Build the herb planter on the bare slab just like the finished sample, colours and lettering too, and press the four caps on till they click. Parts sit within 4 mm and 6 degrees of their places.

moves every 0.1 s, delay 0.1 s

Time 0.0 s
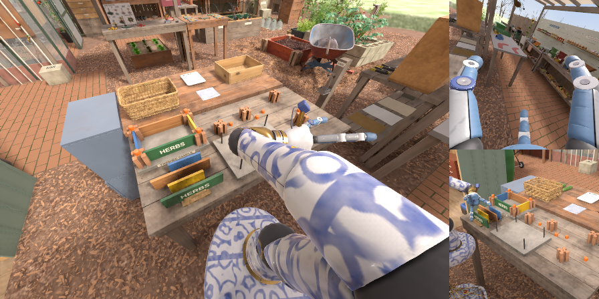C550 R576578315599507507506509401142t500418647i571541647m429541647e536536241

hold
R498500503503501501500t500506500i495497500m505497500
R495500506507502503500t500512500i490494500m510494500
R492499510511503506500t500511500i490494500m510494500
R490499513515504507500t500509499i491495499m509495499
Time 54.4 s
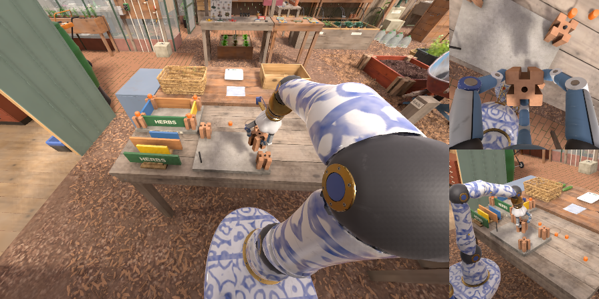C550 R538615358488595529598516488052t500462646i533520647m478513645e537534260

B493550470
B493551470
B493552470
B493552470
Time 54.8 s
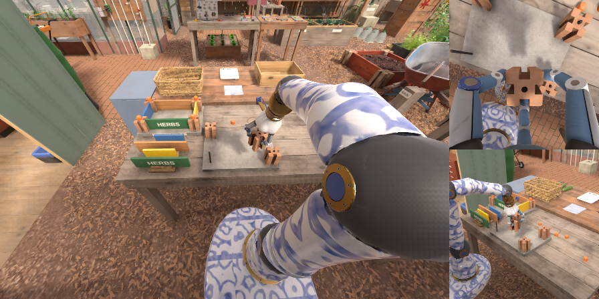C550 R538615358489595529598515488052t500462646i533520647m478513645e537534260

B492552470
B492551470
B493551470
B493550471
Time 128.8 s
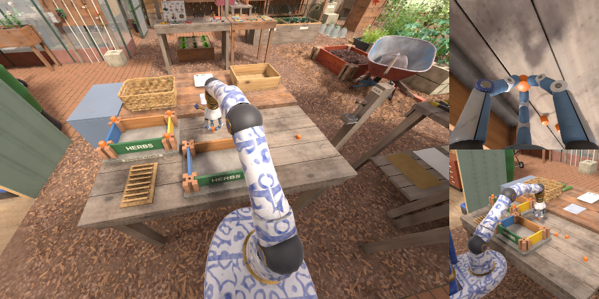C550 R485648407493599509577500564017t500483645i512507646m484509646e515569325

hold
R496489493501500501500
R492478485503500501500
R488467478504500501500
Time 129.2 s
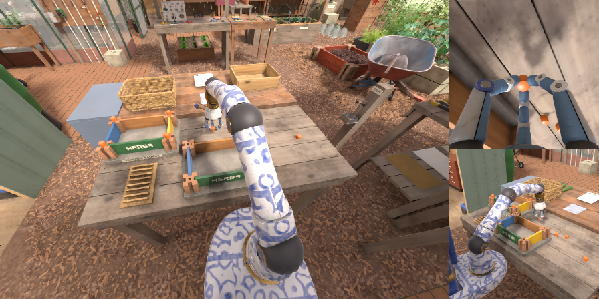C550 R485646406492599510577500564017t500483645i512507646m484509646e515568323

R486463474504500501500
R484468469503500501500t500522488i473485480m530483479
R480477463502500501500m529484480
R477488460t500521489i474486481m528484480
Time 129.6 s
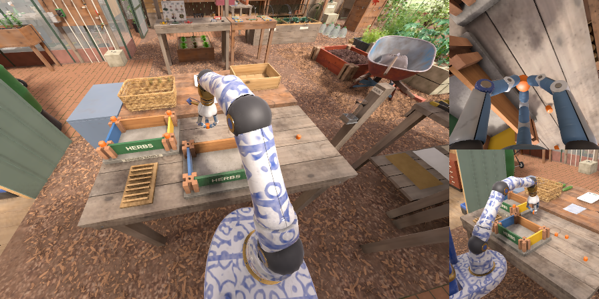C550 R479632395490598516577497564017t500483645i512507646m484509646e515555311

R476495458498500498500t500522488i473485480m529483479
R476499458494500497500t500525486i470483476m533481475
R476500461492500496500t500527483i467481472m535480471
R481500469493499496500t500529481i465481469m537479468
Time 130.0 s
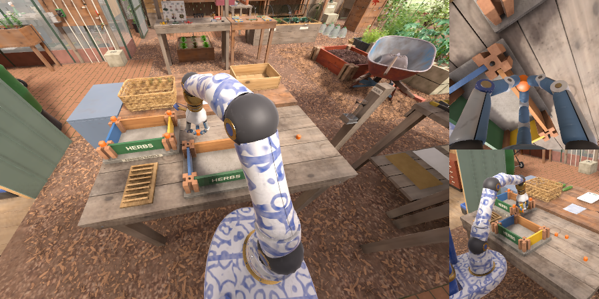C550 R469629378492599514577497564017t500484646i512507646m484509646e513548300

R486499477495499497500t500528482
R493499488497500499500t500523486i470484477m532482475
Rt500520489i475486482m528484480
R500500500
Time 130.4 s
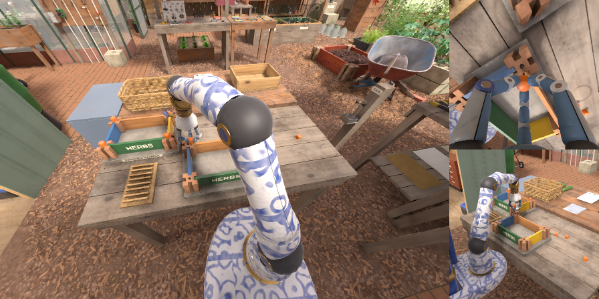C550 R462629367496600506576499565016t500484645i512508646m484509646e511548298

hold
R499501500
R493504502
R487507504
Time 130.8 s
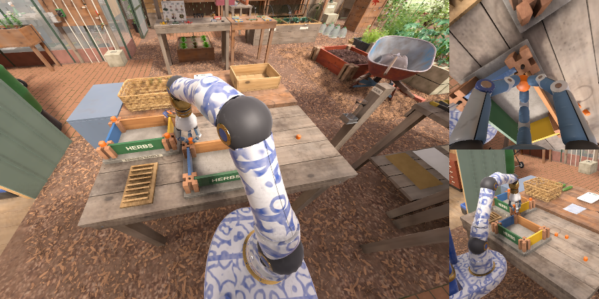C550 R462629367496600506576499565017t500484645i512508646m484509646e510548298

R488508504
R492508502
R497508501
R499507501
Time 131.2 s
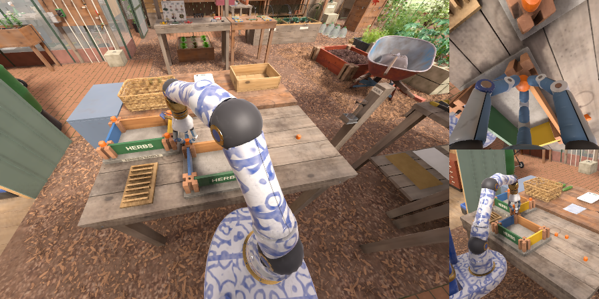C550 R457633368496600506576499565017t500484645i512508646m484509646e507551300

R500504500
hold
hold
R501500500
R501501500
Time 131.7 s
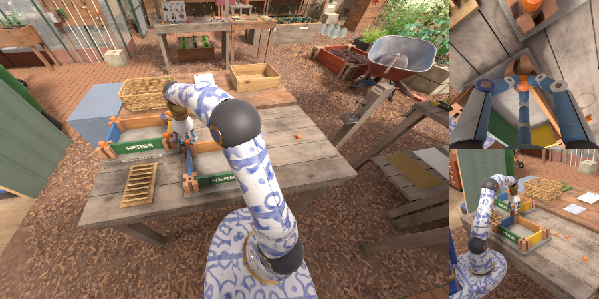C550 R457634369496600506576499565017t500484645i512508646m484509646e507551301

R500504500
R500508500
R500510500t500521488i473485480m530483478
R500514500t500524486i469484476m533481474
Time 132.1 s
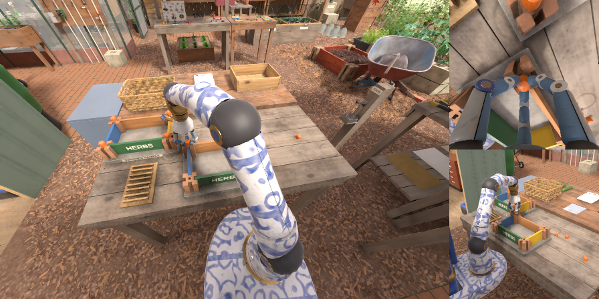C550 R457635369496600506576499565017t500484645i512508646m484510646e507551301

R500516500t500528483i467480471m534480472
R500518500t500529481i465480469m536479470
hold
Rt500528482m535479471
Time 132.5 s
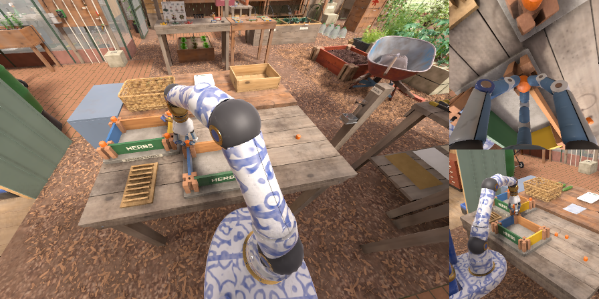C550 R457636369495600507576499565016t500484645i513507645m485510645e506551302

hold
hold
R500511501t500523486i470483477m530481478
R500505501t500518491i476486484m524485485
R500502500t500512495i484490491m517489491
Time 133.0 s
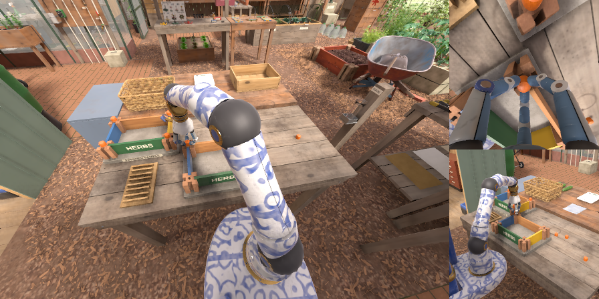C550 R457636369496600507576499565017t500484645i513507645m484510645e506551301

R500500500t500508497i488493494m513492494
R500500500t500507498i491495496m510494496
R500500500t500506498i493496497m508495497
R500498500t500505498i494497497m507496497
R500497500t500504498i495497497m506497497
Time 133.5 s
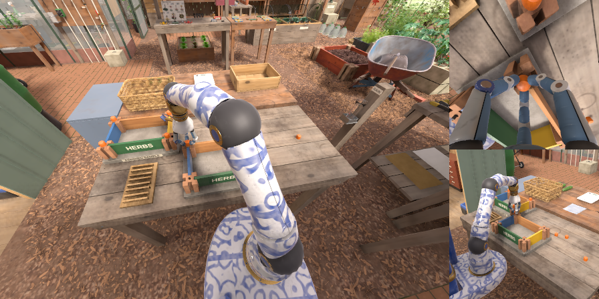C550 R457635369496600506576499565019t500483646i513508646m483510646e507551301

R500495500t500503499i497498498m504497498
R500494500
Rt500502499i497499499
R500498500m504498498
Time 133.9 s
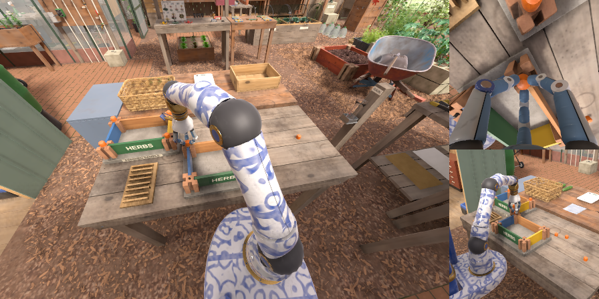C550 R457634369496600506576499565018t500483646i513507646m483510646e507551301

Ri498500500
Ri499500500m503498499
R502498500m502499499
R507490503502501501500t500501500m501500500
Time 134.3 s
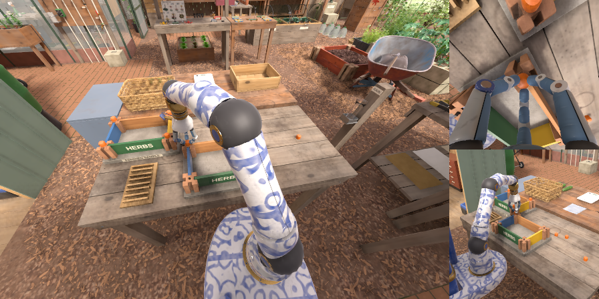C550 R457633369496600506576499565017t500483646i513507646m484510646e507551301

R515482507505502502500t500499500i501500500m499501500
R528479512509502504500t500495501i506503500m495503501
R537480517512503505500t500490501i510506501m491505501
R544486520513504505500i509506501m493503501
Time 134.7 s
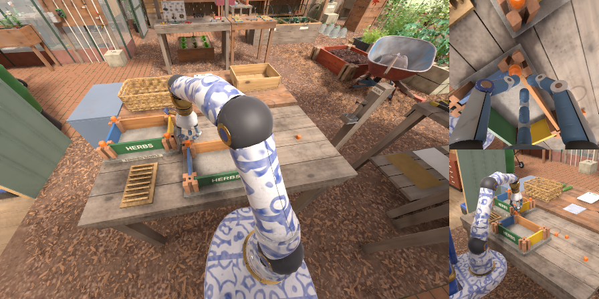C550 R464627372493599513578497563019t500482646i514508646m483510646e512547296

R546493521511505504500t500494500m496502500
R546498522509505504500i503502500
R546500523507504504500
R546501523505504502500
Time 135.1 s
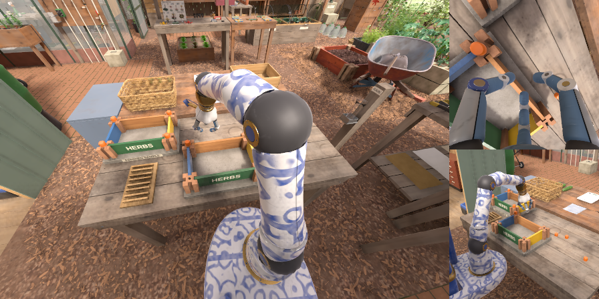C550 R483623381488595530582493557037t500473646i522513647m477513647e522541290

R546501523502504502500
R546502523499504501500
R546506523497504500500
R543514523495504500500
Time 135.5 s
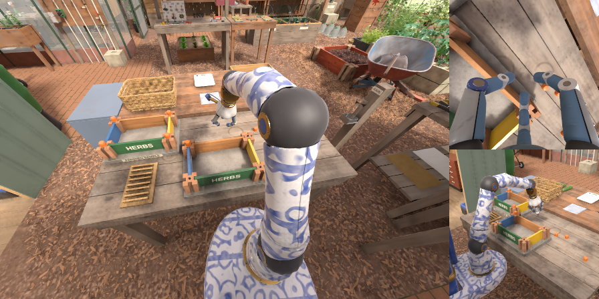C550 R503623391486593534585494552037t500473646i523514647m477513646e528541293

R540521522493504500500
R537529520491503499500
R534533519490503498500
R532534518490503498500
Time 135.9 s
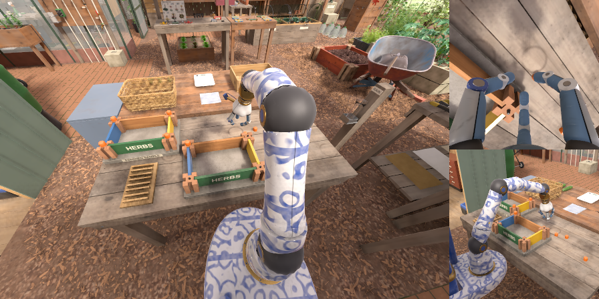C550 R521632400488596525588499547037t500473646i523514647m477513646e531548306

R531532516491503498500
R525526513493502499500
R517519509495502499500
R509510505
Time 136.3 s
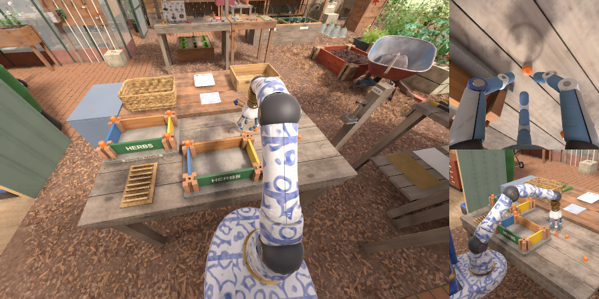C550 R534645406491599511590503544037t500473646i523514647m477513646e534560321

hold
hold
R500499500500500500500
hold
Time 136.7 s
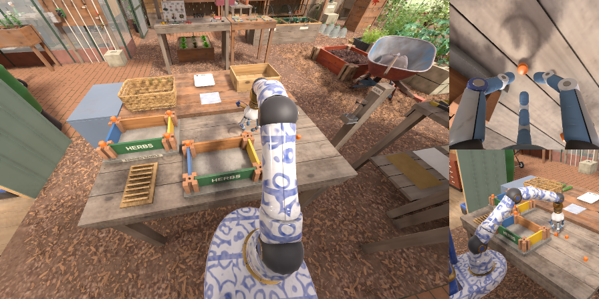C550 R536648408492599509590503543037t500473646i523514647m477513646e535563323

hold
R496508502
R493516504
R493521504
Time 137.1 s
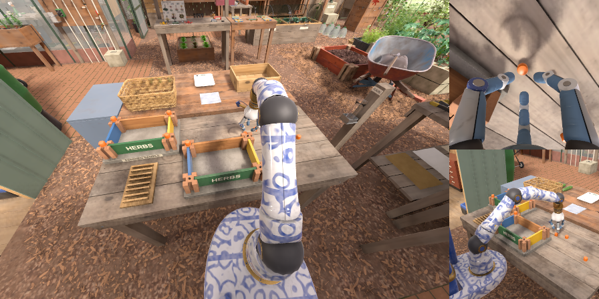C550 R536649408492599509590503543037t500473646i523514647m477513646e534563324

R496521502
R498519501
R500515500
R500509500
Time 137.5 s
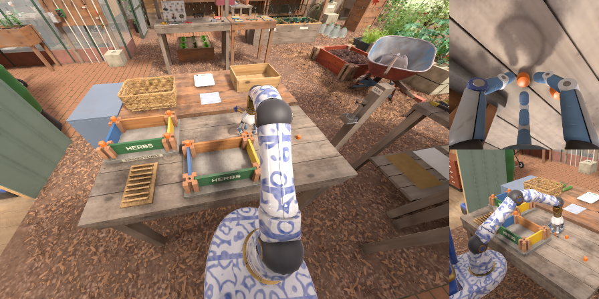C550 R534658409492599509590503543037t500473646i523514647m477513646e534567327

hold
hold
Rt500502500i498498500m502499500
R501499500500500499500t500505500i496497500m504498500
hold
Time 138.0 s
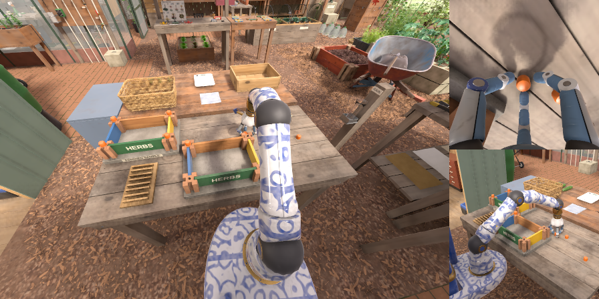C550 R533660409492599509590503543037t500473646i523513647m477513646e534568327

Rt500504500i496498500m504498500
Rt500504500i496498500m504497500
Rt500504500i496498500m504497500
Rt500504500i496497500m504497500
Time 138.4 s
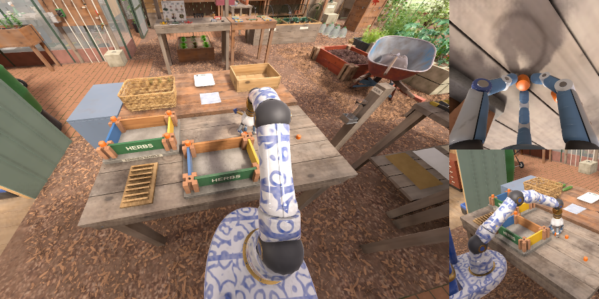C550 R534660409493599509590503543027t500478646i519511647m481511647e533568327

Rt500499500i496497500m501500500
Rt500499500i495497500
Rt500512495i486492492m515491492
Rt500522489i475486482m527485482
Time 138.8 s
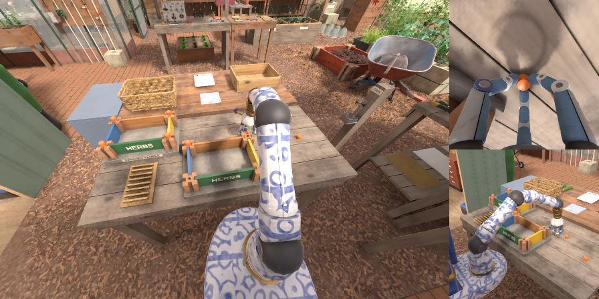C550 R534660409493599509590503543022t500480647i515508647m483510647e533568327

Rt500524487i473485479m529483479
Ri474486481m528484480
Rt500522488i475486481
hold
